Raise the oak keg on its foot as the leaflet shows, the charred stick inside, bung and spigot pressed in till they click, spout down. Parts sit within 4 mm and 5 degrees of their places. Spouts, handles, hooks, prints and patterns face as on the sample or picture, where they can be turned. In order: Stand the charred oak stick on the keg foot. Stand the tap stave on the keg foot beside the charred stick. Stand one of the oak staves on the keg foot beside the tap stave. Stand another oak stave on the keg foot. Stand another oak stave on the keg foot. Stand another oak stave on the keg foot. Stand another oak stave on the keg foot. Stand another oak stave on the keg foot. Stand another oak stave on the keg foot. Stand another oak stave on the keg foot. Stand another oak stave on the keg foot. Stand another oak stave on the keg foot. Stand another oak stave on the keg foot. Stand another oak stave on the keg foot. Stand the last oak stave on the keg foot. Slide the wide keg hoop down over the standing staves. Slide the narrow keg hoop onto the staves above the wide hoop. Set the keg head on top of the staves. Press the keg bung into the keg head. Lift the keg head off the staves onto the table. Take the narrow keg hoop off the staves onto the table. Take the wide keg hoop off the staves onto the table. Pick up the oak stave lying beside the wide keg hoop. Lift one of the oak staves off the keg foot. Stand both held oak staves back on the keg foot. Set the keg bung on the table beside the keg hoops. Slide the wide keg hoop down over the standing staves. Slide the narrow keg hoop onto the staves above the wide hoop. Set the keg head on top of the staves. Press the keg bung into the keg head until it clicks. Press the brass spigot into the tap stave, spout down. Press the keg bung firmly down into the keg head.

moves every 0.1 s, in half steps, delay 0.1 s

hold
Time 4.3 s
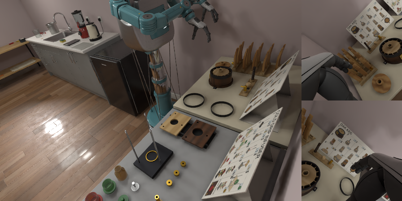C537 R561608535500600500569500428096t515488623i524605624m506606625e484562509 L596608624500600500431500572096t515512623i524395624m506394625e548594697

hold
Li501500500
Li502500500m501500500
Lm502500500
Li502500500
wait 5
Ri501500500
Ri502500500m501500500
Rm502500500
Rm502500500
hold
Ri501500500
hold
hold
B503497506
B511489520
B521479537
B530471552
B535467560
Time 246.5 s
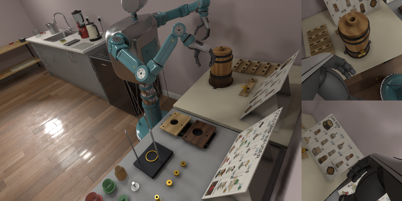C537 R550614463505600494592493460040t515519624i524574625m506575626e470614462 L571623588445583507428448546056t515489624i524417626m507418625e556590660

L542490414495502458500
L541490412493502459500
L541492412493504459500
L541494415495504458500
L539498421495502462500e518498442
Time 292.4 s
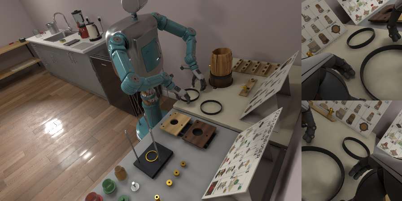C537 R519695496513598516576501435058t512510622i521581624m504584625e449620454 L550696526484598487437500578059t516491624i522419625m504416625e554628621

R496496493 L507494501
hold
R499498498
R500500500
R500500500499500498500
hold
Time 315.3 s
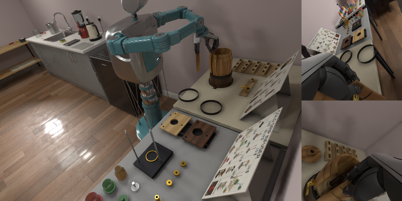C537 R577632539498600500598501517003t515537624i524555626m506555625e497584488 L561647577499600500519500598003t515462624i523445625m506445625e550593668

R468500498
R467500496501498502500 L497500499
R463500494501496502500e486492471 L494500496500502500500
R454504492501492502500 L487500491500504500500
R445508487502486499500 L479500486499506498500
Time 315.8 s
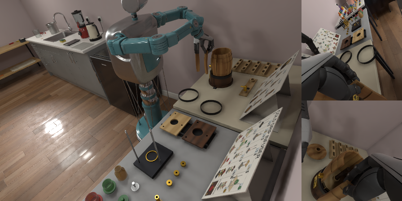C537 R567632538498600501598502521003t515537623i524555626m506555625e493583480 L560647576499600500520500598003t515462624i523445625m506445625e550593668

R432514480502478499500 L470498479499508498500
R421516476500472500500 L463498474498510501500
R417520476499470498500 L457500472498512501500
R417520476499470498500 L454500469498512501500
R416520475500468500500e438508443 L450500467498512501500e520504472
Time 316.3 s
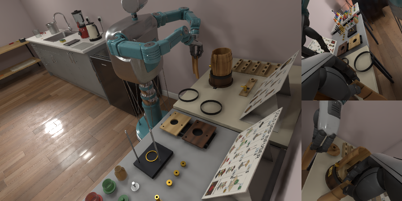C537 R547637532500600500590500543003t515537623i524555626m506555625e480587464 L550647569500600498529502596003t515462624i523445625m506445625e553595663

R415520473502468499500e436506447 L447500466498514501500
R415520473501468497500 L450500467498514501500
R416520475501468497500 L450500467498514501500
R416520475502470499500 L450500467496514502500
R416520475500470500500 L450500467496514502500
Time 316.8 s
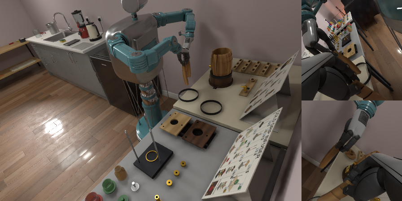C537 R525642525503600502574497567003t515537623i524555626m506555625e462590451 L537647560499600497541504591003t515462624i523445625m506445625e559597654

R419520476500470500500 L453500468498512501500
R424518477502470499500i493470482m498474483 L456500470498510501500
R435516481502476499500 L462498477498510501500
R448512486502480499500 L469498482498508501500
R465508488500486500500 L480500487498506501500
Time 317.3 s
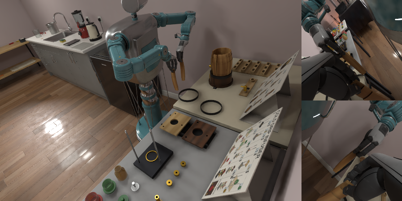C537 R506646520504600503556495583003t515537624i524555626m506555625e444592445 L526647553498600495549505587003t515462624i523445625m506445625e562601644

R479506493500492500500 L489502492
L496500496
hold
hold
hold
B499503497
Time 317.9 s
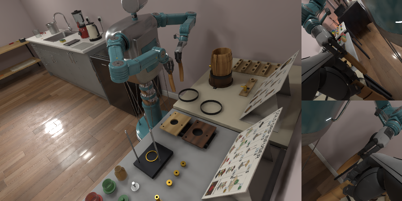C537 R504647519504600503553495585003t515537624i524555626m506555625e441592444 L524647552497600495551506586003t515462624i523445625m506445625e562601642

B495514488
B489528476
B485541466
B482550459
B481554455
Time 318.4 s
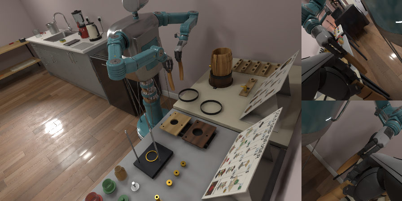C537 R502647529504600503560495580003t515537624i524555626m506555625e432592463 L525647560497600495557506582003t515462624i523445625m506445625e572601647

R500500500 B482552456
B484545461
B487534470
B492521482
hold
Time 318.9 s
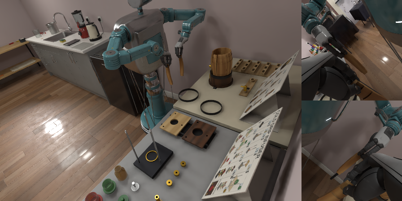C537 R501647547505600502570495571003t515537624i524555626m506555625e423592488 L528647574496600495568506573003t515462624i523445625m506445625e586601653

hold
hold
hold
hold
Lm498526483
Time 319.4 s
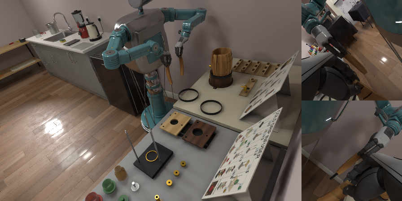C537 R500647547505600502571495571003t515537624i524555626m506555625e423592488 L528647574496600496569506572003t515462624i523445625m506445625e586601653

hold
hold
hold
R501508502 L501508502
R499518503 L499518503
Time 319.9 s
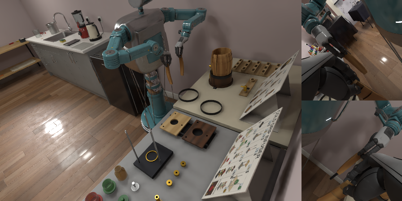C537 R501647547505600502571495571003t515537624i524555626m506555625e423593488 L528647574496600496569506572003t515462624i523445625m506445625e586602653

R498534505499500498500 L497534504497500499500
R497550508 L496550506
R498568510500500496500 L498568510497500499500
R497582513 L497582513496502500500
R495590513500500496500 L496590511496502500500
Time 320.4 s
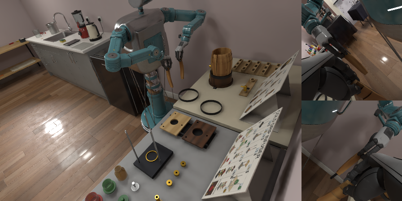C537 R500660549507600502571494571003t515537624i524555626m506555625e424601489 L527660576496600494569507572003t515462624i523445625m506445625e583609657

R495592513500500496500 L497592513496500500500
R496592515500500496500 L495592513496500500500
R496592515497500495500e506552517 L495592513495500498500
R495592513497502495500 L495592512495502498500
R497592513500502496500 L495592512e484532499
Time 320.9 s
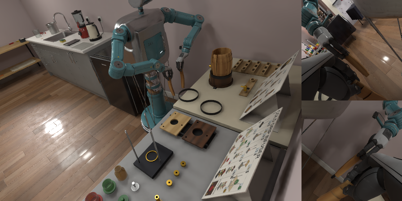C537 R499685552510599501570492571003t515537624i524555626m506555625e425616494 L526685579497599489569510571003t515462624i523445625m506445625e579620660

R495592513500500496500 L496592511496500500500e484530495
R496592515500500496500 L497592513495500498500
R496592515500500496500 L495592513
R497592513499500494500 L495592513496502500500
R497590513 L496590511496502500500
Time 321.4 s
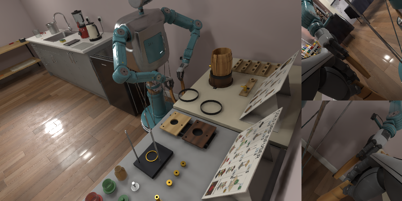C537 R499710556514599502570489570003t515537624i524555626m506555625e426630502 L525710582497599486570512570003t515462624i523445625m506445625e574628657

R497586513498500496500 L496586511496500500500
R497574513498500496500 L496574511496500500500
R496558511 L497560508t508451466m498526482
R498540505499502498500 L500540504499500498500
R499524503 L502524504
